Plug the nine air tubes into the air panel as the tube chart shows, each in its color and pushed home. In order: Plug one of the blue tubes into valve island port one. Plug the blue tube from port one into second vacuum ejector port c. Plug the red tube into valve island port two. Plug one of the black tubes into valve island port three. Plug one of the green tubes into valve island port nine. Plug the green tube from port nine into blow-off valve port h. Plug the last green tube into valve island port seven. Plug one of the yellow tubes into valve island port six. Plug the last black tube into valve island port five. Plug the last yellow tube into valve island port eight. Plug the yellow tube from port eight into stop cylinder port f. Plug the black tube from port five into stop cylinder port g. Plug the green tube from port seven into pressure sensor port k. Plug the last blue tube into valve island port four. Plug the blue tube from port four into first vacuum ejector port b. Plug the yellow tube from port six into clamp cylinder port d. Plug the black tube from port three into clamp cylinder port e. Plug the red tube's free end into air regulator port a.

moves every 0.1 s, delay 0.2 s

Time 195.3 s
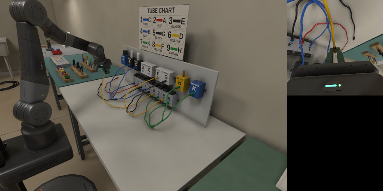C526 R434592532512582556402499522011e381496435

R551488487499518499500
R554491490500518500500
R556494492500517500500
R556498494500517499500
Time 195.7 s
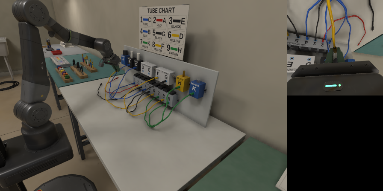C526 R456586526527582551412500547011e384496434

R553500497500516499500
R547502500500515499500
R537505504500514499500
R528507506500513499500
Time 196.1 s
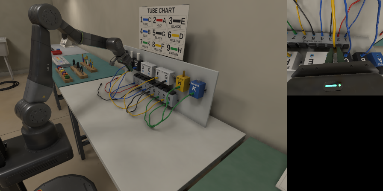C526 R479585525538582543426499567011e393500441

R517506506500510499500
R509503504500506500500
R503501502
hold
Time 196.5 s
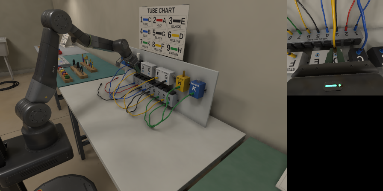C526 R490588527545582535439500579011e400505449

hold
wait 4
R498499499
hold
hold
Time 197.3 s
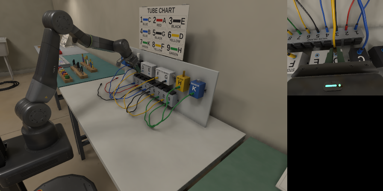C526 R491588528545582535439500579011e401505450

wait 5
R502499501501501499500
R504499503501501498500
R506500504
R508500505501500499500
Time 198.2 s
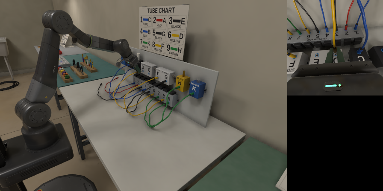C526 R491588528546582535440500580011e401505450

R509499506
R510499506
R509499506
R510499507
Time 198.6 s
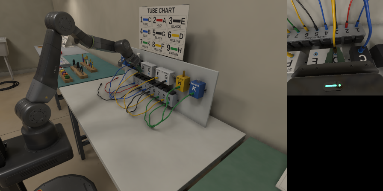C526 R494588530547581535440500580011e403507452

R509499506
R505499503
R502499501
R499500499
